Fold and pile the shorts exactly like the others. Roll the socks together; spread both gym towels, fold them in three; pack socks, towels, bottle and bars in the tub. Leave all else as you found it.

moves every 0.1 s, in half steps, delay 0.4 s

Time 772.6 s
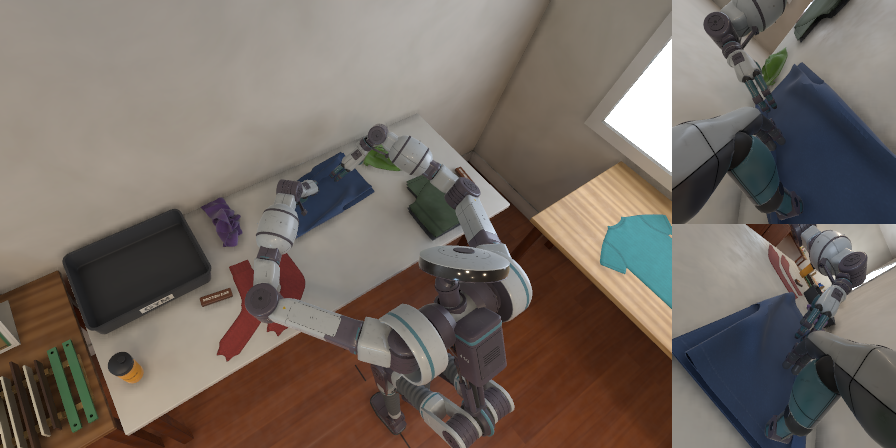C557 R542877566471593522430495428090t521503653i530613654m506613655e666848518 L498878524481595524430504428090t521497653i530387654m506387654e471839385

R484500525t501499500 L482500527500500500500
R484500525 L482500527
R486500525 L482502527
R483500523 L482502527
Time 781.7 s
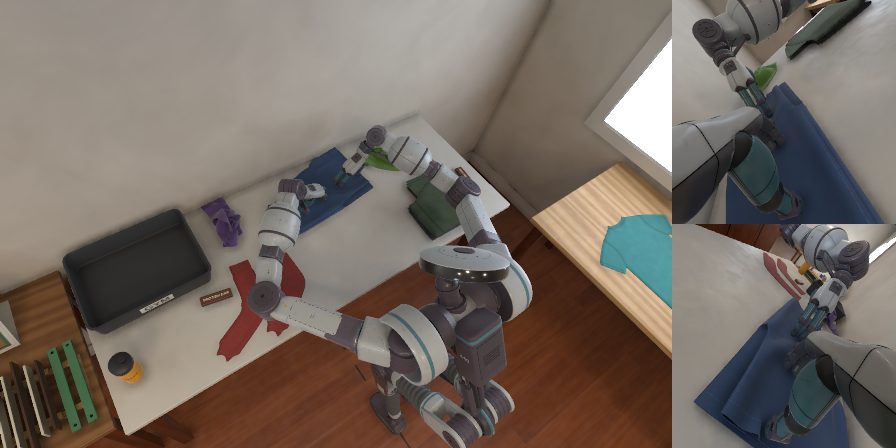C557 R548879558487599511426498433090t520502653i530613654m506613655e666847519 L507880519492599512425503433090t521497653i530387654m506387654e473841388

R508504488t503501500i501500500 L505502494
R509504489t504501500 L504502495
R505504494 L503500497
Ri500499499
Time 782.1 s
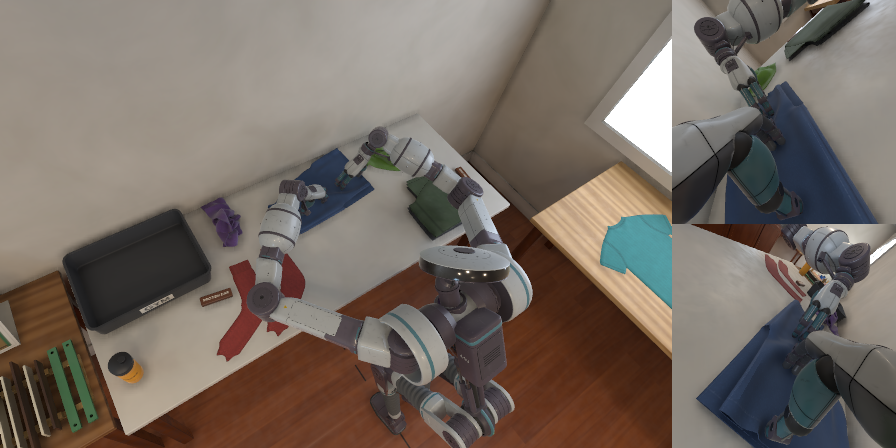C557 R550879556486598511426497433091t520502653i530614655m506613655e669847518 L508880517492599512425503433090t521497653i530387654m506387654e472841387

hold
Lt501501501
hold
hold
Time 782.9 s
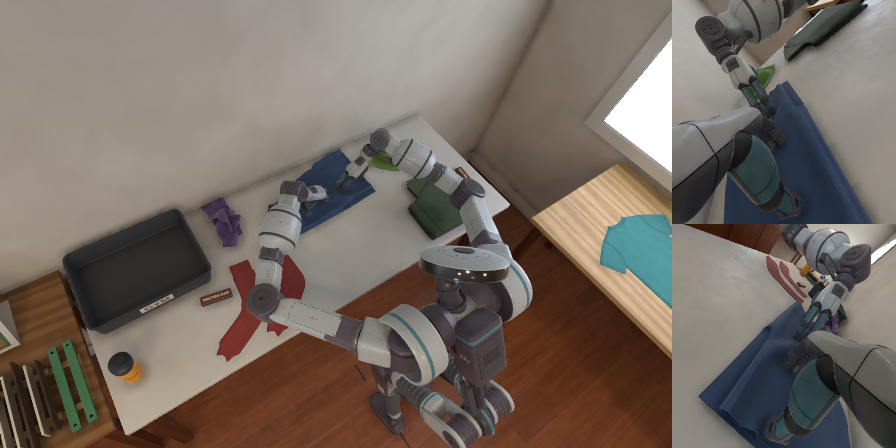C557 R551879554486598511426497433090t522502653i530613654m506613655e672848518 L509880516492599512425503433090t521498653i530387654m506387654e472841386

Lt500494500
Lt500497500i500503500
Lm500502500
hold
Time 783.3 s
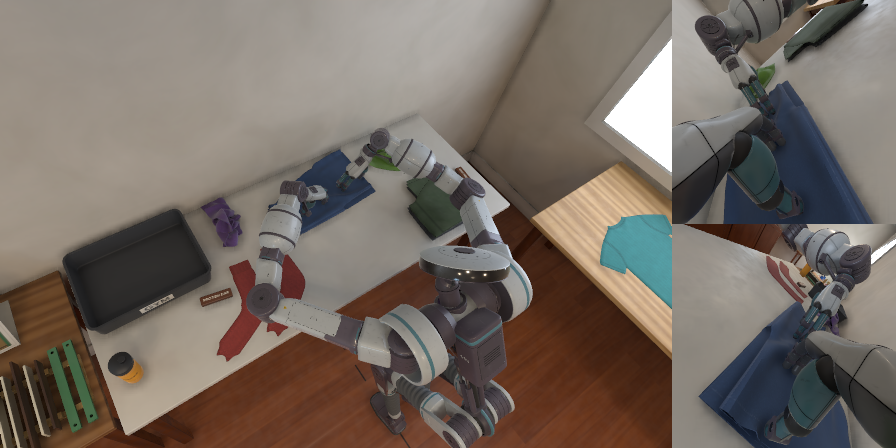C557 R551879554486598511426497433090t522502653i530613655m506613655e672848518 L509880516492599512425502433087t521496654i530390655m506388654e472841386

Rt502501500 Lt501500500
R500498500 L500498500t500497500i500503500m500501500
R497476503 L500480500t501489500i500508500m500504500
R492456512 L500462500498500499500t501479499i500514499m500507499
R479458527498504499500t500500499 L503462497497504497500t501475498i500517498m500510499
R468476541497508497500t499500500e451470505 L507476495494508495500t501477496i500517497m500513498
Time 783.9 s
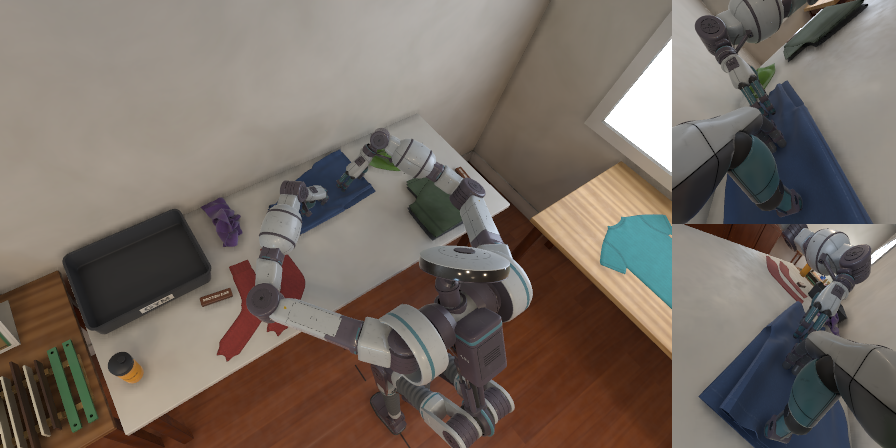C557 R551879554486598511426497433090t521503654i530613655m506613655e672848518 L509880516492599512425503433081t521494654i530393655m506392654e472841386

R460486547497510497500t498499500 L507488495492510494500t499508501i500495501m500503501
R461488551497510497500 L505488494492510494500t499515501
R465488544497510497500 L505486494492508494500
R479490524
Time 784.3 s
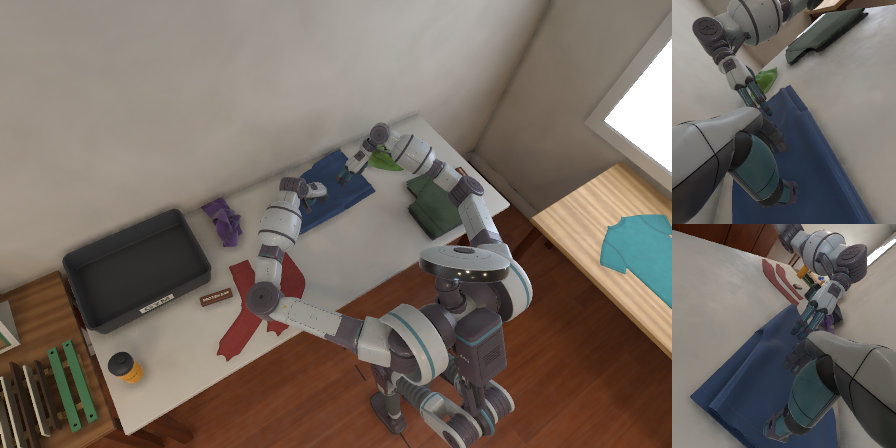C557 R550872556487599510426497433089t523504653i530613655m506613655e668845519 L510874516493599511425502434051t522475653i530407654m506399654e472839387

R494496508 L503498500t500502500
L503500500
hold
hold
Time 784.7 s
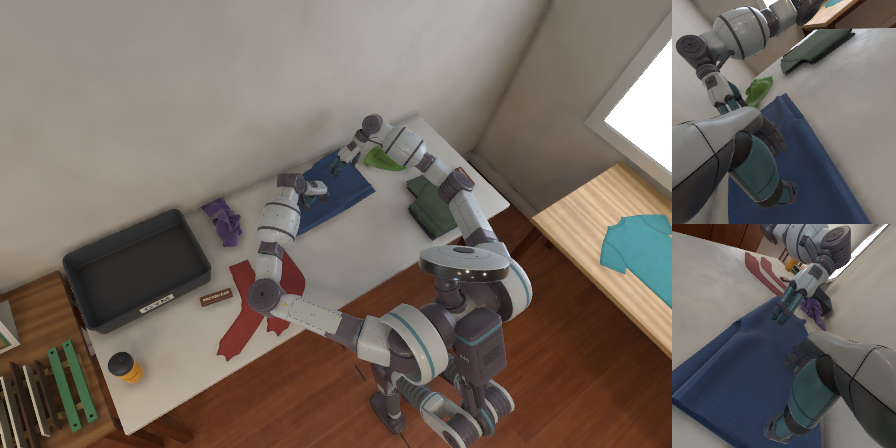C557 R541870566489599507421496439090t521502653i530613655m506613655e654839519 L511871514499600506420503439058t521481653i530403655m506402655e473838390

hold
hold
hold
hold
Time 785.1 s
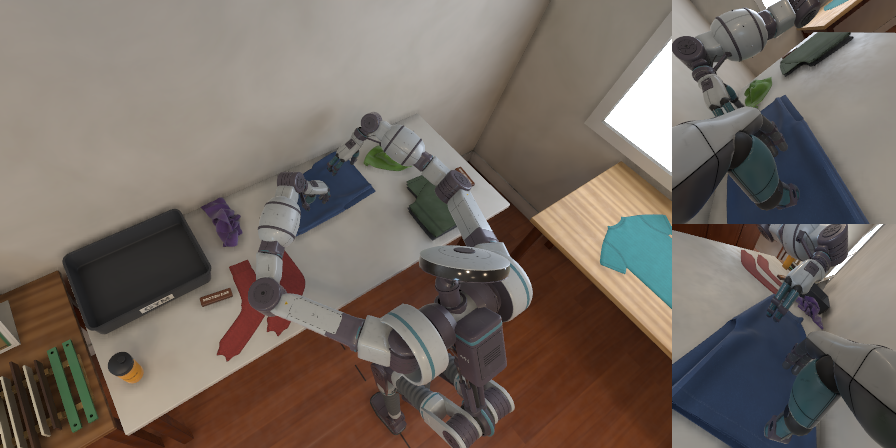C557 R541869567489599508420496440090t521502653i530613655m506613655e653838519 L512871514499600506420503440060t521483653i530402655m506402655e473838390

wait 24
R477500499 L517500504498502499500
R453500497498502499500 L538500508
R441500495498504499500 L546500511498502499500
R443502496 L543500511498502499500
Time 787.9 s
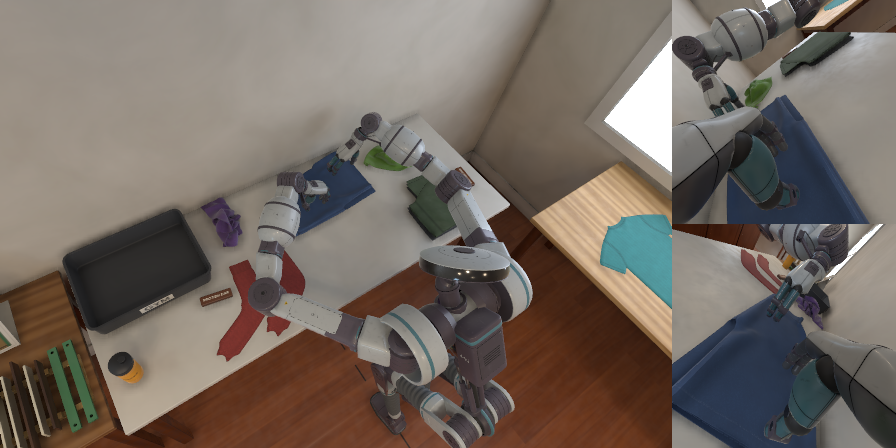C557 R541869567489599508420496440090t521502653i530613655m506613655e653839519 L511871514499600506420503440060t521483653i530402655m506402655e473838390

R446502496500502500500 L543498511498504499500
R444500494500502500500 L546498511498504499500
R444500497501504498500 L543498511497504497500e512494523
R443500496501504498500 L543500511
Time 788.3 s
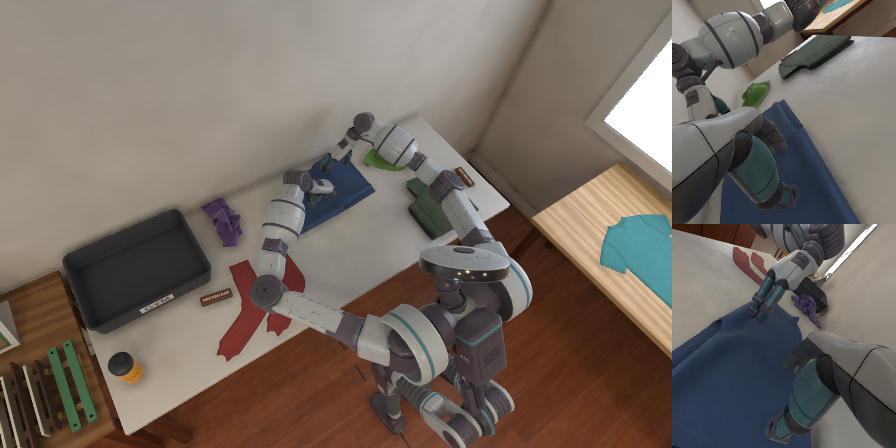C557 R532869567490599507419496441090t521502653i530613655m506613655e645837518 L519871516500600505419503441060t521483653i530402655m506402655e474839393

R444500494 L542498509498502499500
R447502494500502500500 L542500509498502499500
R461506496 L528504508498502499500
R477514493 L512510502
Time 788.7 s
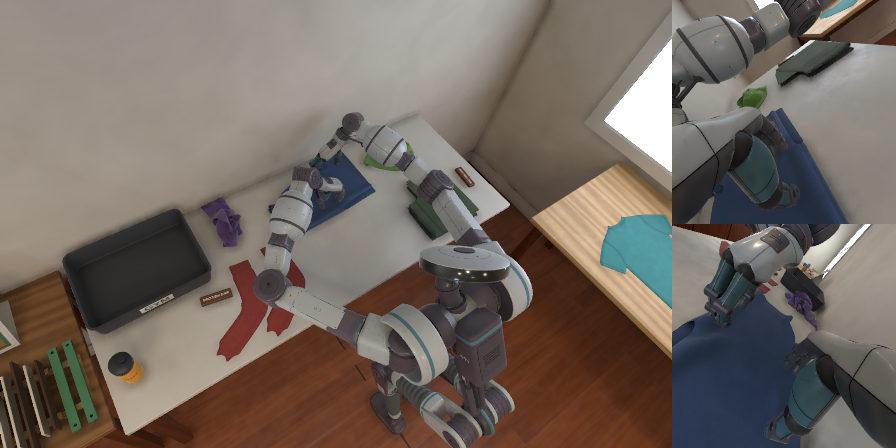C557 R520869566491599507418497443090t521502653i530613655m506613655e632834515 L528870518501600503418503443060t521483653i530402655m506402655e477839398

R485518493 L504514501
R485518493 L504514501
R490510497
hold
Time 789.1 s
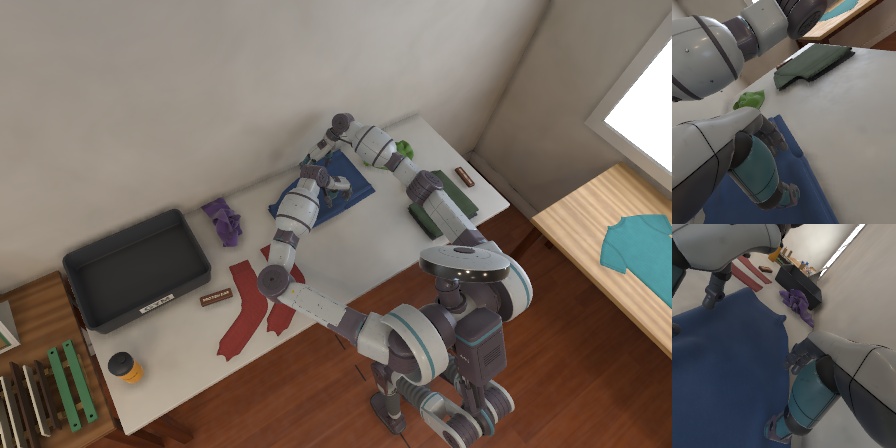C557 R510870564491599506418496444090t521502653i530613655m506613655e620831511 L535871520502600501417502444060t521483653i530402655m506402655e480839403

hold
R501500498
hold
hold
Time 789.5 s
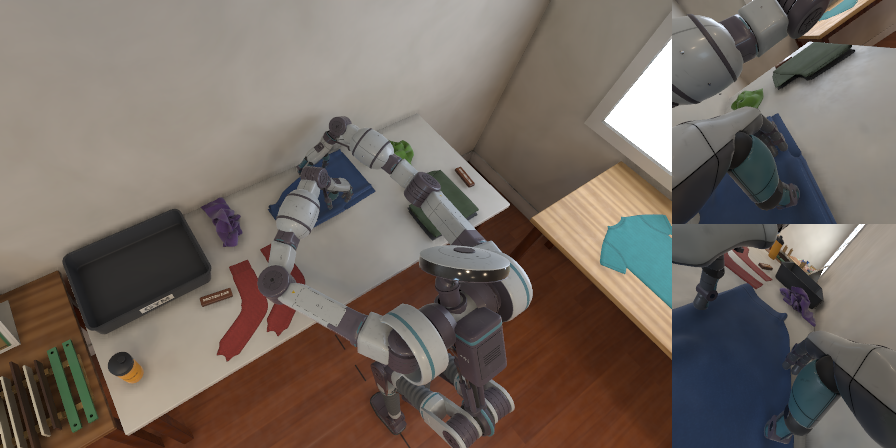C557 R507873563491599507417497444090t521502653i530613655m506613655e618832509 L536873520502600501417503444060t521483653i530402655m506402655e480840403

hold
hold
hold
hold
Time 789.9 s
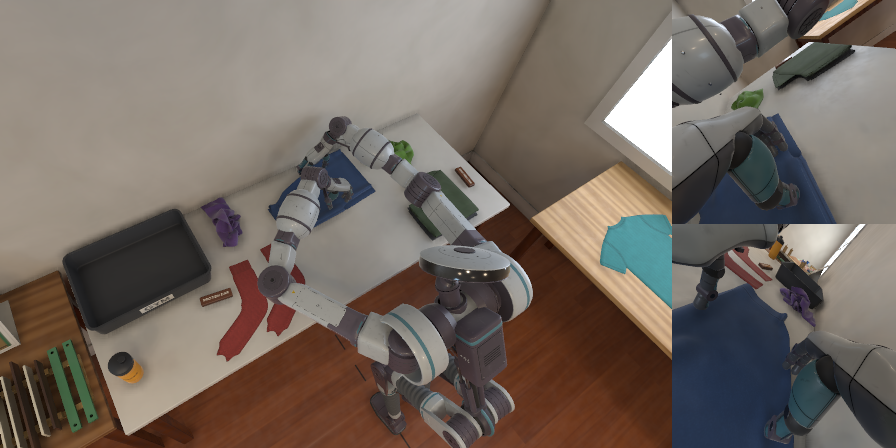C557 R508873563491599507417497444090t521502653i530613655m506613655e618832510 L536873520502600501417503444060t521483653i530402655m506402655e480840403

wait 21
Rt500499500i500501500m500502500
R500502500t500495500i500505500m500505500 L500502500
R501504498m500505500 L499506502
R501506498 L499508502
R503506500
R501504498 L500502500
hold
hold
hold
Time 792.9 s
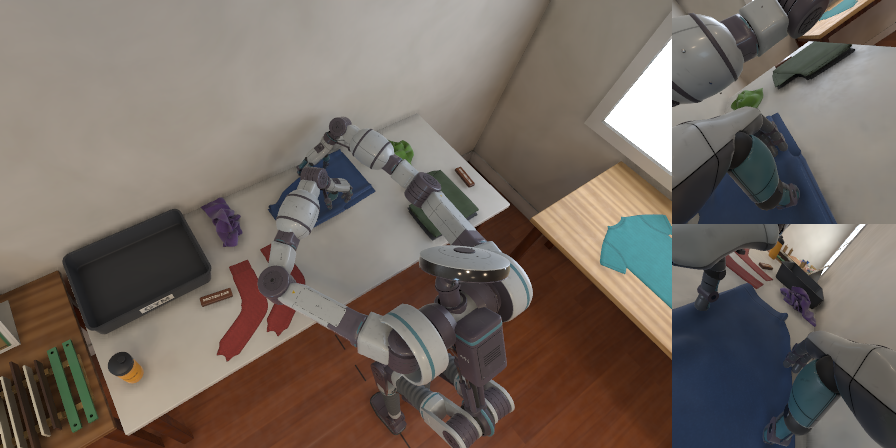C557 R508874563491599507417497444100t521498653i530618655m506618655e618833510 L536874520502600501417503444060t521483653i530402655m506402655e480841403

hold
hold
R499500502
hold
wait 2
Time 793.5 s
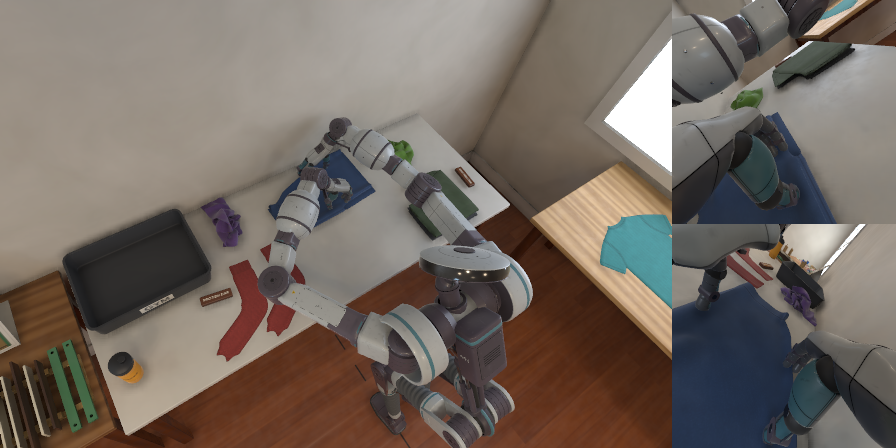C557 R508874563491599507417497444100t521497653i530618655m506618655e619834510 L536874520502600501417503444060t521483653i530402655m506402655e480841403

R500502500t500501500m500499500 L500502500
R500504500t500505500i500497500m500495500 L500504500
R500506500t500508500i500493500m500492500 L500506500
R500506500t500510500i500491500m500490500 L500506500
Rt500510500i500490500m500489500e505496504
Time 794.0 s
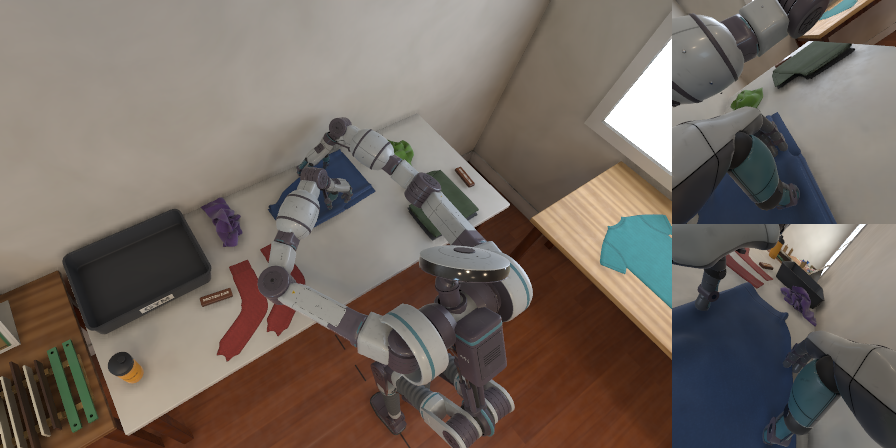C557 R508874563491599507418497444100t521497653i530618655m506618655e618833510 L536874520502600501417503444060t521483653i530402655m506402655e480841403

R500504500t500511500i500490500m500489500 L500504500
R502504501t500509500i500490500m500495500 L500504500
Rt500502500i500497500m500495500 L500504500e498494499
R500504500t500502500i500497500 L500504500
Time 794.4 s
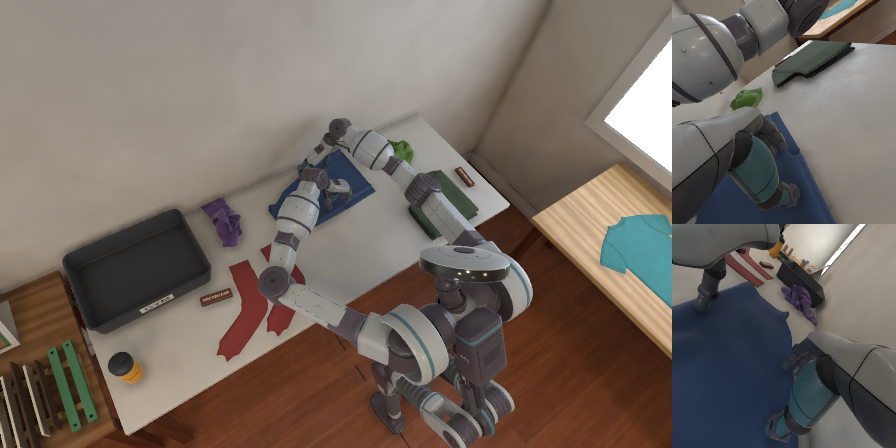C557 R508876563491599507418497444082t521507653i530610655m506608655e618834510 L536875520502600501417503444060t521483653i530402655m506402655e480842403

R500504500t500499500m500499500 L500504500
R500506500t500507499i500494499m500498499 L500506500
R500506500t500502500i500499500m500500499 L502506501
Rt500504500i500497500m500497500 L502504501
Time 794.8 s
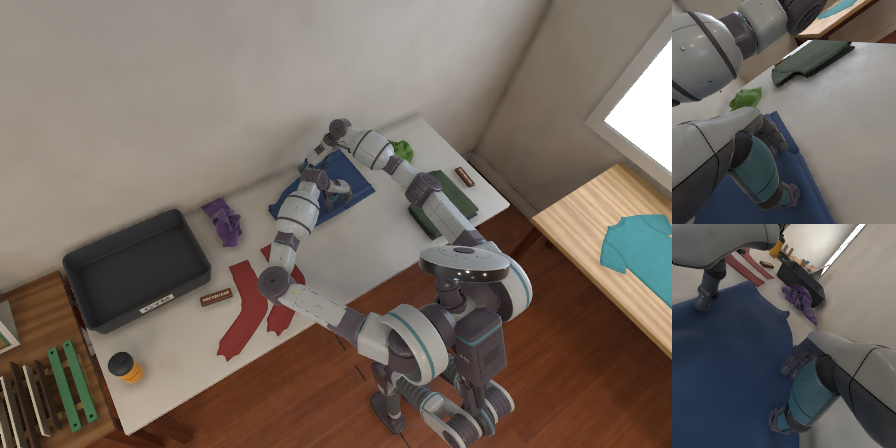C557 R508876563491599507417497444064t522515654i530600655m506600655e619834510 L536876520502600501417503444060t521483653i530402655m506402655e480842402

R500504500t500499500i500502500m500501500 L500504500
hold
hold
hold
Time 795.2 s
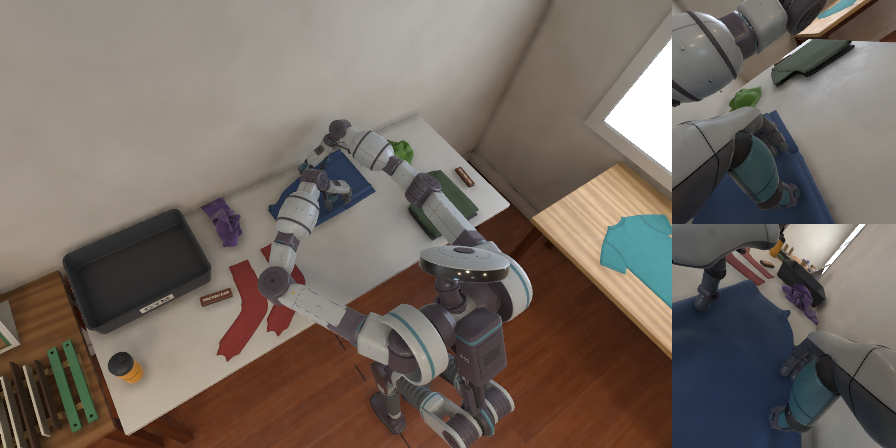C557 R508877563491599507417497444058t522519653i530597655m506598654e619834510 L536877520502600501417503444060t521483653i530402655m506402655e480842402

hold
R500502500 L500504500
R500506500 L500508500
R500508500 L500510500
R500510500 L500508500
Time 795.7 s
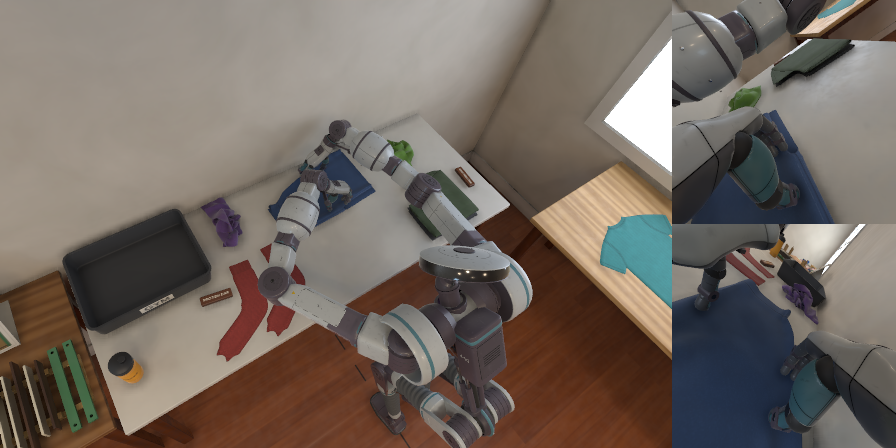C557 R508878563491599507417497444060t522518653i530598655m506599654e619834510 L536878520502600501417503444060t521483653i530402655m506402655e480842402

R500510500t500499500 L500508500
R500510500 L500508500
hold
R500510500
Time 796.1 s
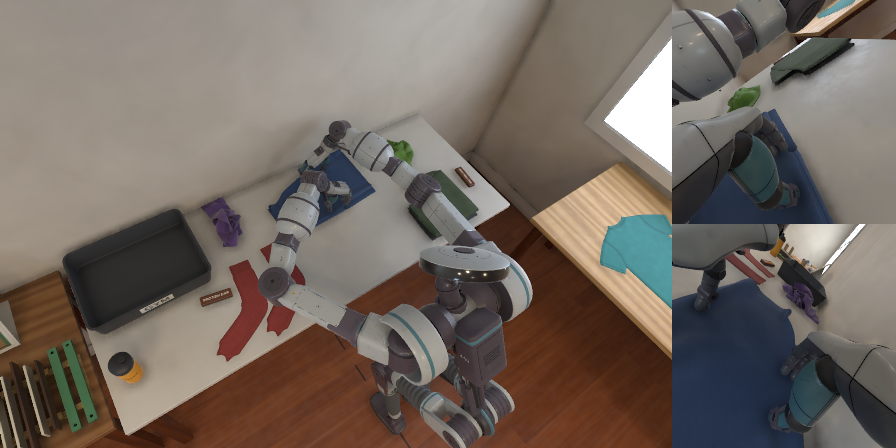C557 R508879563491599507417497444060t522518653i530598655m506599654e619835510 L536879520502600501417503444060t521483653i530402655m506402655e480843402

hold
Lt500499501m500499500
Rt500501500i500499500m500499500 Lt500498501i500502500m500502500
Rt500505500i500495500m500496500 Lt500495500i500506500m500505500
L499506502t500495500
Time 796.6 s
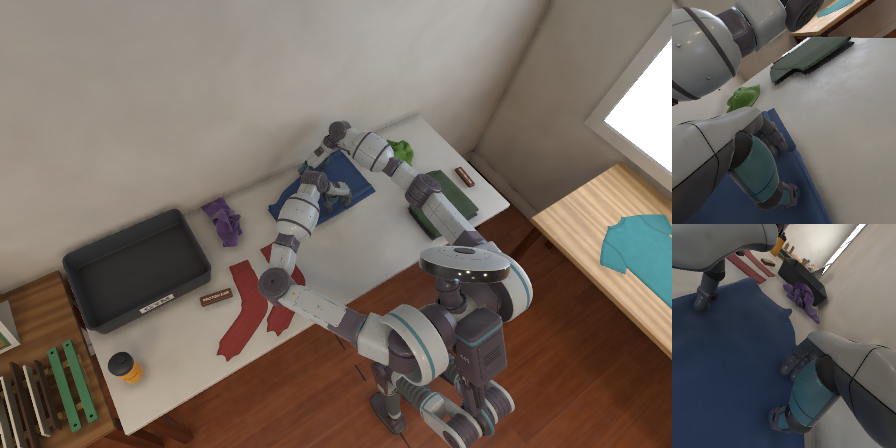C557 R508879563491599507417497444060t521518653i530598655m506599654e619835510 L536880520502600501417503444060t521483653i530402655m506402655e480843402

Ri500495500m500496500 Lt500495500i500506500m500505500
Rt501504500i500495500m500496500 Lt500495500i500507500m500505500
Rt501504500i500495500m500496500 Lt500495500i500506500m500505500
Rt501505500i500495500m500496500 Lt500495500i500507500m500505500
Ri500495500m500496500 Lt500494500i500507500m500505500
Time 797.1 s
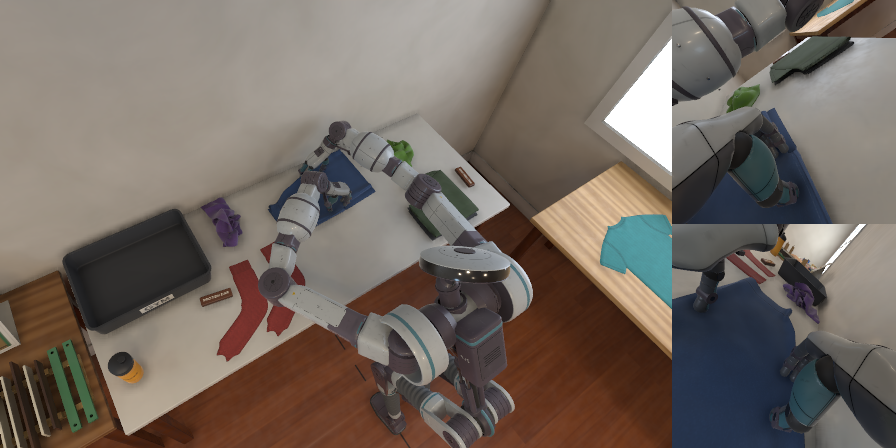C557 R508879563491599507417497444055t520520653i529594655m506595654e619835510 L536880520502600501417502444053t521480654i530407655m506406655e480843402

Rt501505500i500494500m500496500 Lt500494500i500507500m500505500
Rt501505500i500494500m500496501 Lt501493500i500507500m500505500
Rt501505500i500494500m500496501 Lt501493499i500507499m500506499
Rt501506500i500493499m500495500 Lt501492499i500508499m500506499
